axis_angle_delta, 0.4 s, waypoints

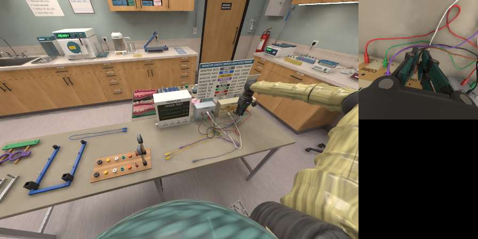R 723 -705 909, 2 0 -100, 3 100 0, 11. Base. Head -16 42. Camera 131 -29 1516, 71 -20 -67, -28 -96 0

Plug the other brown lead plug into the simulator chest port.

position: 2.2 0.0 -0.1; rotation: 0.91 -0.40 0.01 0.1; gripper: 0.0
base: 0.0 0.0 0.0
head: 0.1 0.0
